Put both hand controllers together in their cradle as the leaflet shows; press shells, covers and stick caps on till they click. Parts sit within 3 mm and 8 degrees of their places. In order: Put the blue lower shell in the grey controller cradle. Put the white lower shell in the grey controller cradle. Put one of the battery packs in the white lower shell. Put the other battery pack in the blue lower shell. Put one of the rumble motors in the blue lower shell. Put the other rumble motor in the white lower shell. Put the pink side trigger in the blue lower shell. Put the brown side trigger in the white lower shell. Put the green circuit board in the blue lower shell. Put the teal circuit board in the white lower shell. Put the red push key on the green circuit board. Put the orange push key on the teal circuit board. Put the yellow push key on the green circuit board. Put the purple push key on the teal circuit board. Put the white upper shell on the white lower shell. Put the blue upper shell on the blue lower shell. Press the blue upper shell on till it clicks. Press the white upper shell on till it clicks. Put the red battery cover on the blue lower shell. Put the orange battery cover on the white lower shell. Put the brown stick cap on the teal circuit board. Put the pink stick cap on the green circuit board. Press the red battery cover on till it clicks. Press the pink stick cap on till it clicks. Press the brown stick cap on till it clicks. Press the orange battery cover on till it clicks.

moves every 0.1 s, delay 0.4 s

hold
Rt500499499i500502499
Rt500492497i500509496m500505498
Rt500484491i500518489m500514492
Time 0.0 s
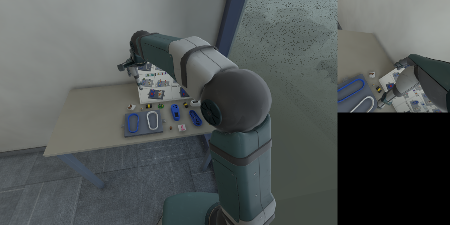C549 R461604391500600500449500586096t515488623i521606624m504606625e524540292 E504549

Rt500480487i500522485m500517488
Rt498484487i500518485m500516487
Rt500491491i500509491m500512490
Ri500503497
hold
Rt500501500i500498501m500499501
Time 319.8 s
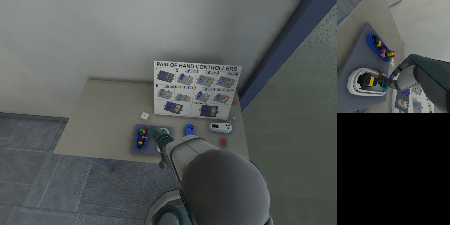C560 R488676323523585547419490558000t515536624i516556625m506544569e515551253 E577560

Rt500498500i500502500
hold
hold
hold
Ri499502500m500500502
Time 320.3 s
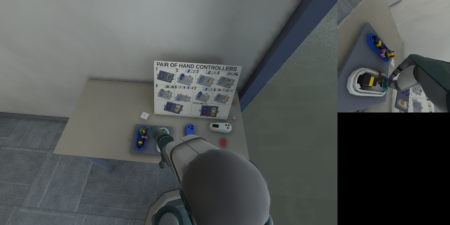C560 R488676323523585547419490558000t515536624i516557626m506544569e515551253 E577560

Rt500499500
Rm500500502
Ri500501500m500500502
Rm500500502
R501494499m500500502
R501484499m500500502
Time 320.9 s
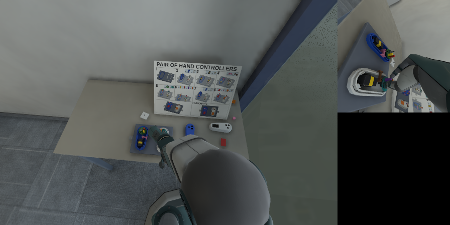C560 R488676323523585547419490558003t515534624i516560625m506544571e515551253 E577560

R508477501498503501500
R521475504496508503500
R535480507495513504500t500487500i499512500
R545487508494515505500t500475500i499524500
R549493509494517505500t500478500
R551496509495517504500
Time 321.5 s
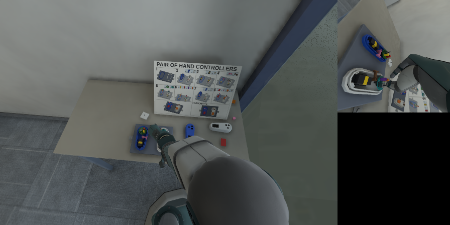C560 R490671323523586546420490559004t515534624i516560625m506544574e518547249 E577560

R552497509495517504500
R552497509495517505500
R552498509496517505500
R552499509496517505500
R552500509496517505500
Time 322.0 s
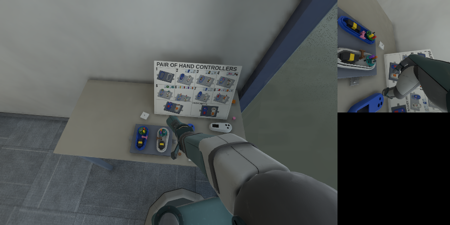C560 R512664327526592530441491580039t515510624i515583625m506544574e528542245 E577560

R553501509496517505500
R553502508497517505500
R553504508497516505500
R552505508497516505500
R550507507497515505500
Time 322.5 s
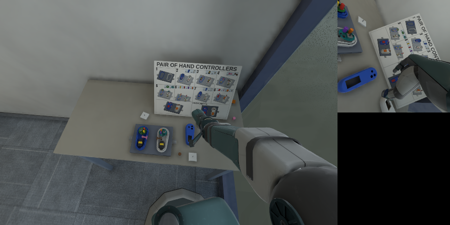C560 R539664331523596513470494595041t515509624i515584625m506544574e538542246 E577560

R539511505498512504500
R523517502499508503500
R510515500
R504507500500501500500
hold
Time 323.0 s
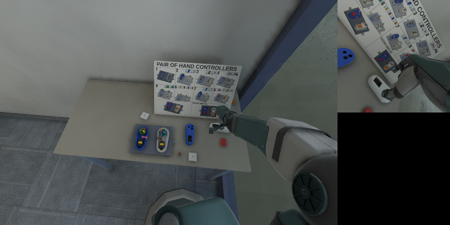C560 R565666335516599501501499600041t515509624i515584625m506544574e549546251 E577560

hold
hold
R500507500t501505500i501497500
R500515500t501506500i501496500m500500498
R500518500t500504500i500498500m500499500
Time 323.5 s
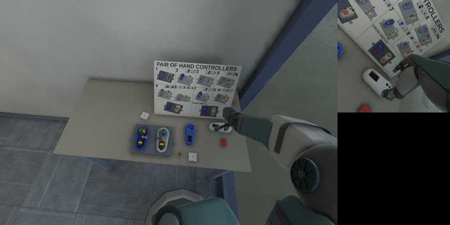C560 R571672336513599499509500600041t515509624i515584625m506544574e552550255 E577560

R500518499t500499500i500501500
R500518499
R500517500t500498500m500500501
R500514500
R500511500
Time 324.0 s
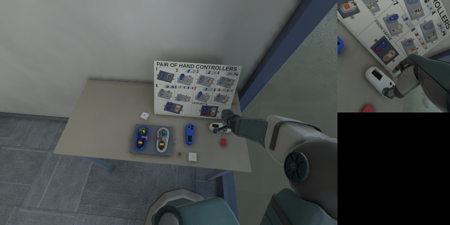C560 R571678336513599499508500600034t515513624i515581625m506543573e553553257 E577560

R500507500
R500503500
hold
hold
Rt500505500i500495500
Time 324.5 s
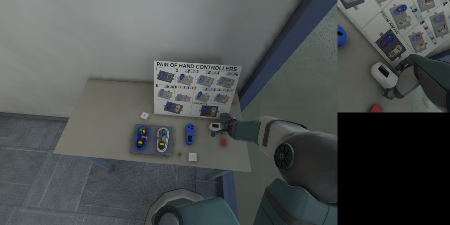C560 R571686336513599499508500600037t515511624i515583625m506543574e554558262 E577560

hold
Rt500505500i500495500
Rt500504500i500495500
Rt500504500i500495500
Rt500499500i499500500
Rt500503500i500497500m500500499
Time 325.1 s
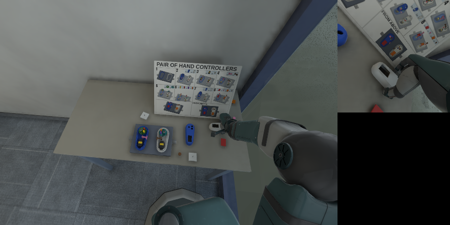C560 R571686336513599499508500600032t515514624i515579625m506543574e554558263 E577560

Rm500500497
Rt500505499i501495499
Rm500500497
Rm500500497
hold
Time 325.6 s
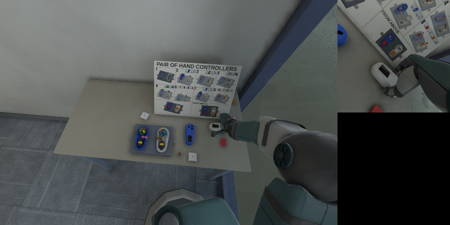C560 R571686336513599499508500600028t515517624i515576626m506543574e554558263 E577560

Rm500500498
R500500499
R499500496
R498500494
R498500496500496497500
R498500498500492494500
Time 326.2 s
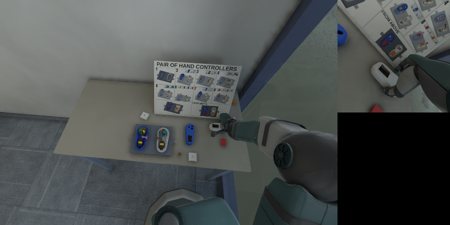C560 R571686336513599499508500600027t515517624i515575625m506543569e554558263 E577560

R498500500500488491500
R498500500500486489500
R497501499501483486500
R497501499503480483500
R497501498505480482500
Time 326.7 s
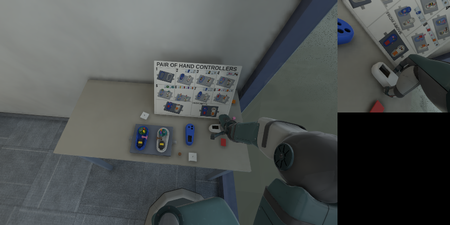C560 R571686334519598500500500600027t515517624i515575625m506543568e554558262 E577560

R497502498506482482500
R497502498507484483500
R498502497507487485500
R499502498506491488500
R499501499504494492500
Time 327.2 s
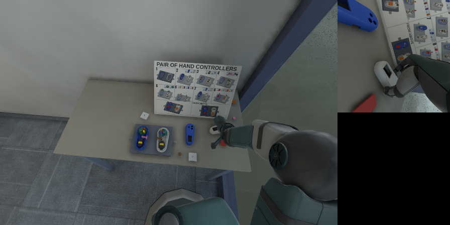C560 R570686334542590513470500595027t515517624i515575625m506543568e552558263 E577560

R499501499502497495500
hold
R500500500500500500500
hold
Rt501503500i500497500
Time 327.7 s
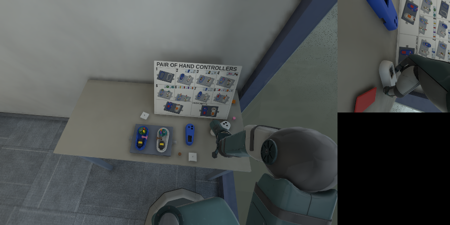C560 R570686334558574534449500586027t515517624i515575625m506543568e551561266 E577560

Rt500501500i500499500
Rt500499500i500501500
Rt500497500i500503500
Rt500495500i500505500
Rt500495500i500506500m500500503
Ri500504500m500500504
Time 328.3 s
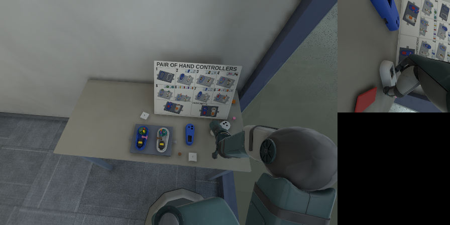C560 R570687334558574534449500586029t515516624i515576625m506543568e551561266 E577560

Rm500500504
Rm500500503
hold
hold
R500486500
R500475500
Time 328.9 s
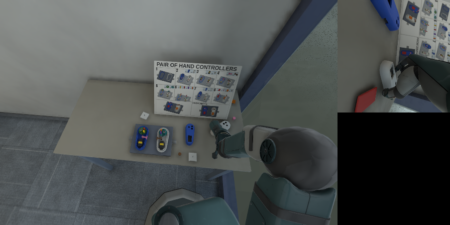C560 R570687334558574534449500586037t515511624i515582625m506543573e551561266 E577560

R500481499
R500494499
hold
hold
R500499500i500501500
Rt500495501i500508499m500501505
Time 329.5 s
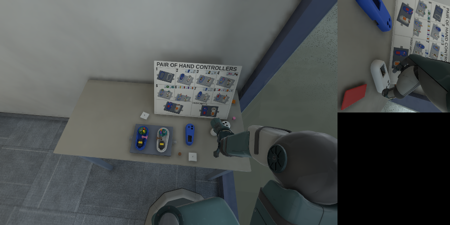C560 R570680334558574534449500586037t515511624i515582625m506543574e550556262 E577560

Rt500479499i502524495m498513524
Rt500465492i504537488m497546540
Rt499463484i505537483m498577528
Rt498474485i504524487m500572507
Rt499486489
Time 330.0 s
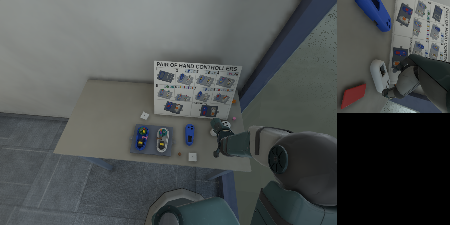C560 R570680334558574534449500586040t515509624i515584625m506543575e550556261 E577560

Rt501493493
hold
R500499500t501504503i500493505m500495504
R500491500t500505505
R500484500i500494505m500495504
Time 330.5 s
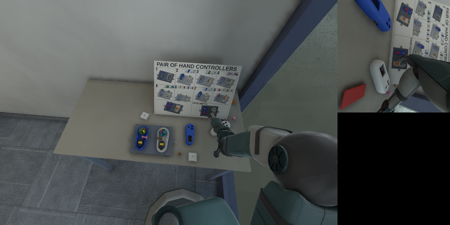C560 R570680334558574534449500586096t514466609i521629608m504626611e550556261 E577560

R500483499t500503503i500496504m500496504
R500487500t500503502i500496503m500496503
R501493500t500503502
Rt500500499i500497501m500499500
Rt500501500i500498501m500499500
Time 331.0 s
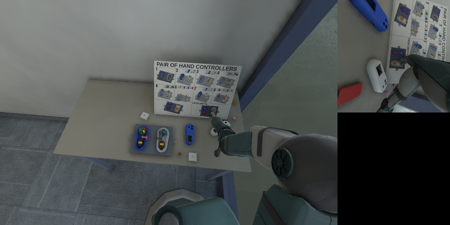C560 R570676334558574534449500586096t515468611i521623612m504624613e550553259 E577560

Rt500502502i500501500m500501500
Rt500501501i501500500m500500501
Ri500499500 B500500499
Rt500501500i500498501m500498501 B500500489
Rt500500499i500501500m500499500 B500500472
Rt500502501i500499500m500499500 B500500455
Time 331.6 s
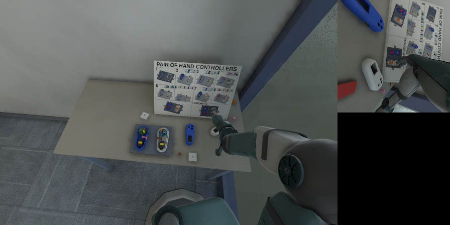C560 R570673334558574534449500586096t515472613i521619616m504621616e549551256 E577560

R501500499t501501501i500502499m500501500 B500500443
Rm500501500 B500500437
B500500437
B500500443
B500500456
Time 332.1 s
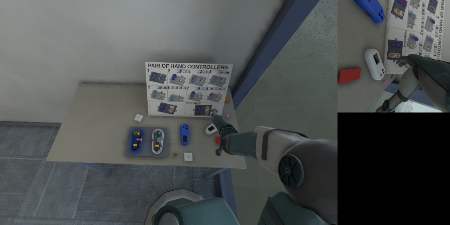C560 R570673334558574534449500586096t514474614i521618616m504620617e550551256 E577560

B500500473
B499500490
R499500500 B494500499
B486500502
R499499500 B477500501
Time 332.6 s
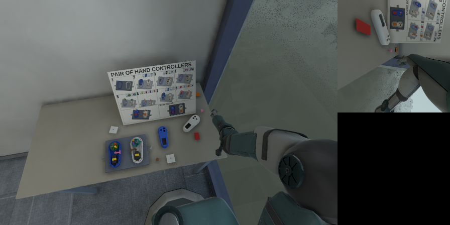C560 R570673334558574534449500586096t515474615i521620615m504620617e549551257 E577560

B468500501
B460500500
B453500500
B447500500
B441500500
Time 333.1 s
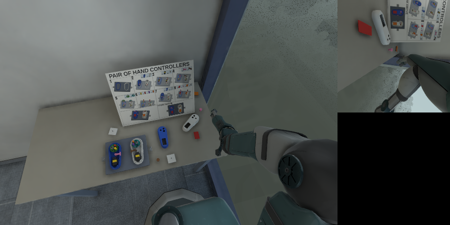C560 R570673334558574534449500586096t515474615i521620615m504620617e549551256 E577560

B437500500
B433500500
B431500500
B430500500
B430500500
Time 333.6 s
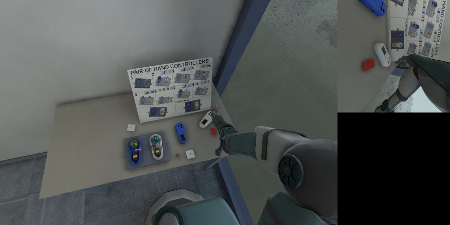C560 R570673334558574534449500586096t515474615i521620615m504620617e549551256 E577560

B432500500
B434500500
B438500500
B442500500
B448500500
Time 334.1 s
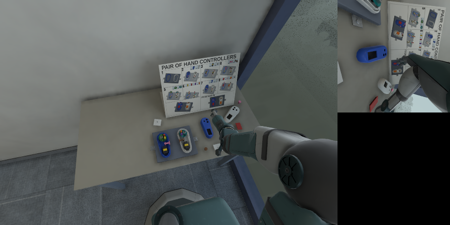C560 R570673334558574534449500586096t515474615i521620615m504620617e549551256 E577560

B454500500
B462500500
B470500500
B479500500
B487500500
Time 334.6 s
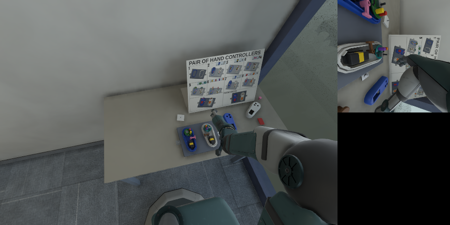C560 R570672334558574534449500586096t515474615i521620615m504620617e550551257 E577560

hold
hold
hold
hold
hold
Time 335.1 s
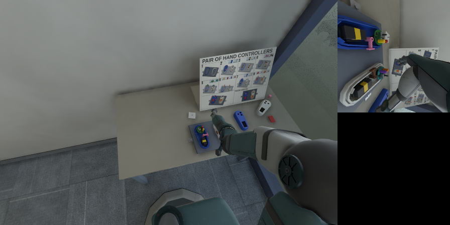C560 R570672334558574534449500586096t515474615i521620615m504620617e550551257 E577560

hold
R511497505500505504500
R523494511500511508500
R536491518500516513500
R546489523500521516500
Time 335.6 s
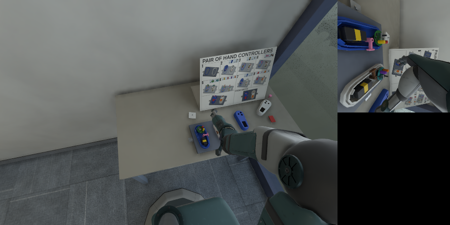C560 R570672334558574534449500586096t515474615i521620615m504620617e549551257 E577560

R553488526501523518500
R556488527501524518500
R556491526502524518500
R557493526503524518500
R557497526503524518500
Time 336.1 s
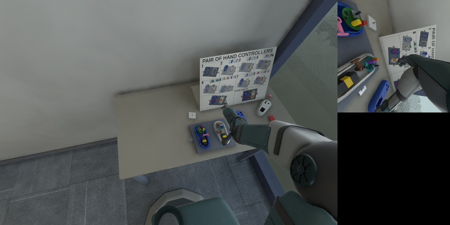C560 R584670341550584522471493595096t515474615i521620615m504620617e555552256 E577560

R557500526504524517500
R558504526504524516500
R556508524504523516500
R549517521504522515500
R539526516505520513500
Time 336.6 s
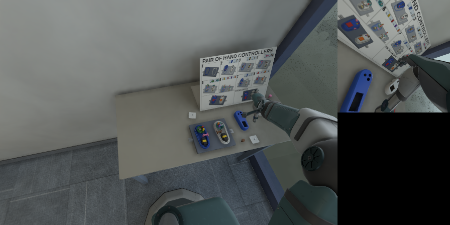C560 R613666355524597507519488597096t515474615i521620615m504620617e568562261 E577560

R523530509504515510500
R508527503503509506500
R501516500502504503500
hold
hold
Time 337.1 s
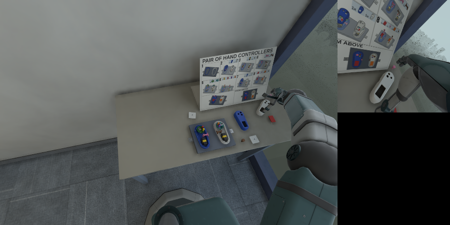C560 R640675367496600509563496578096t515474615i521620615m504620617e583593269 E577560

hold
R499504500t500502501i500497502m500498502
R499508500500499500500t500503501i500498501m500498500
R500510501t500502501i500498501m500498501
R500510501t500502501
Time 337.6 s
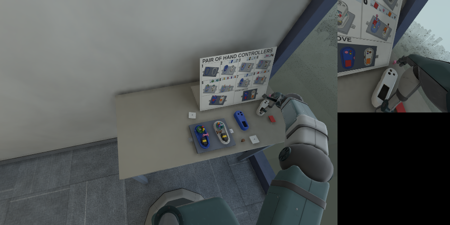C560 R641680368492599511567497574096t515474615i521620615m504620617e583596269 E577560

R500511500t500505503i500497502m500498501
R500510499i500496502
R500507499t500498499i500501500m500500501
R500503500i500502499m500501500
hold
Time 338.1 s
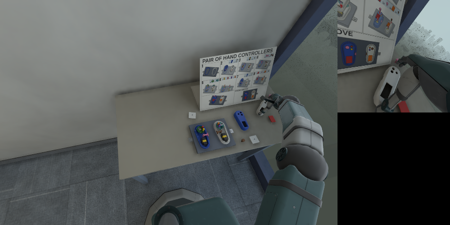C560 R640685368493599511567497574096t515477617i521618617m504618618e584599270 E577560

hold
Rt500502501i500495503m500495503
Rt500504503i500496503
Rt500504503i500496503m500495503
Rt500503502i500495503m500495503
Rt500500499i500494504m500495503
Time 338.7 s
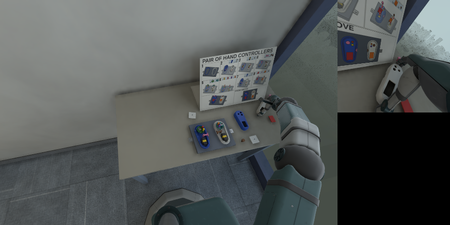C560 R640687368493599511567497574096t516476616i521617617m504618618e584602270 E577560

Rt500501500i500498501m500500499
Rt500505502i500497501m500500499
Rt500507503i500497501
Rt500507502i500494502m500496501
Rt500508503i500493503m500496502
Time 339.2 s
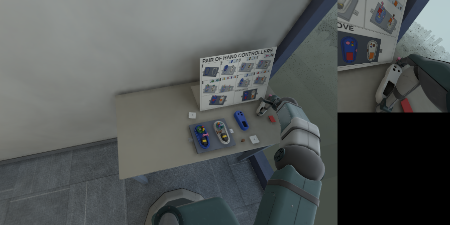C560 R640687368493599511567497574096t515479618i521612621m504611623e584601270 E577560

Rt500507502m500495502
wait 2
R500490500
R500477500
R499461500
R496453498499499500500
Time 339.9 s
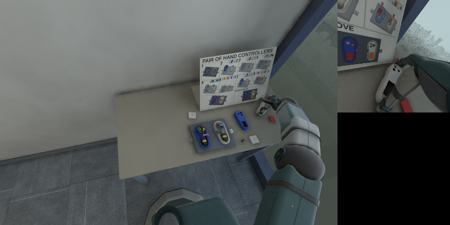C560 R640687368493599511567497574096t516481619i522612621m504612623e584601270 E577560

R485453493500498500500
R471460488500497500500
R458471484500496500500
R451481481499495500500
R448490480499494501500
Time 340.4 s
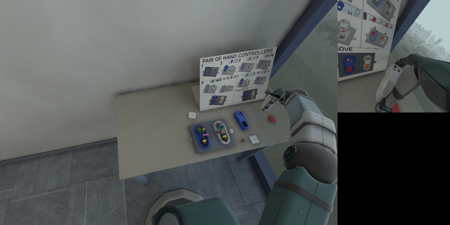C560 R639670367493599511566497575096t516482620i522612621m504612623e582591269 E577560

R447494480499494501500
R446497480500494501500
R446498480500493500500
R446499480499493500500
R445500480499493501500
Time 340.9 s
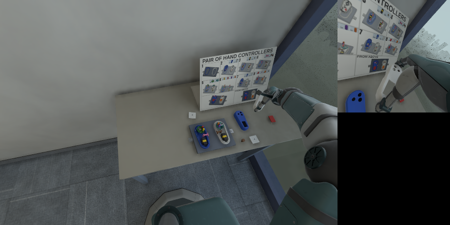C560 R615658358492599510560496580096t516482620i522612621m504612623e571564261 E577560

R445501481499492501500t498506502i498492503m501496501
R445502481499492500500
R445504481500491500500
R445505480500491500500
R445506480499491501500
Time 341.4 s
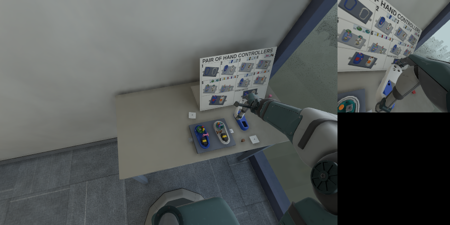C560 R587657347491599509549496587096t516482620i522612621m504612623e559550253 E577560

R445506481499490501500
R445507481500490500500
R446507480500489500500t500508502i500493502
R448506481500490501500
R452506483499490501500
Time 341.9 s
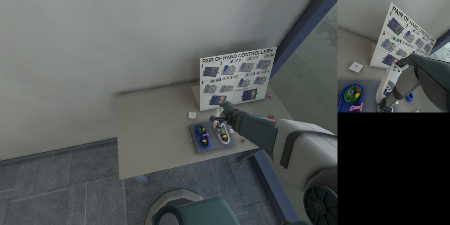C560 R558660335490599507533497594096t515481619i521612622m504611623e548543247 E577560

R461505487499492500500
R471503490500494500500
R483502494500497501500
hold
R498500500
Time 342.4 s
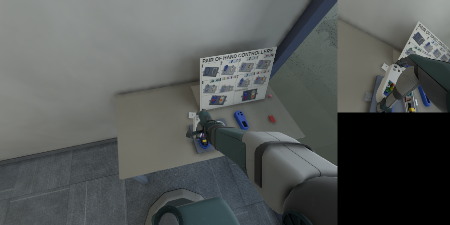C560 R531663325489599505514497599096t515482620i521612621m505612623e537540243 E577560

hold
hold
B506500500
B516500500
B527500500
B538500500
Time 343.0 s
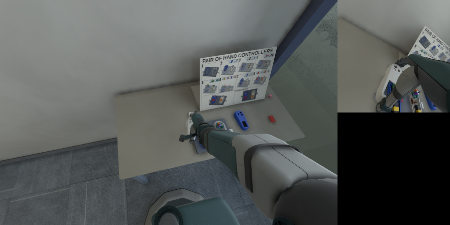C560 R526664323488599505511497599096t515482620i521612621m505612623e536540243 E577560

B547500500
Rt501506502i499493503 B554500500
B560500500
B565500500
B567500500
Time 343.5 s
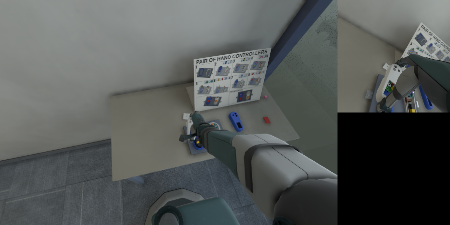C560 R527664323488599505511497599096t515482620i521612621m505612623e536540243 E577560

B567500500
B564500500
B560500500
B555500500
B548500500
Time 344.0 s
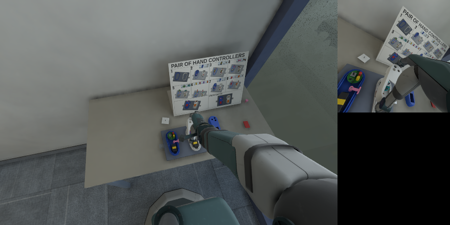C560 R526664323488599505511497599096t516482620i521612621m505612623e536540243 E577560

Rt499507502 B539500500
B528500500
B517500500
hold
hold
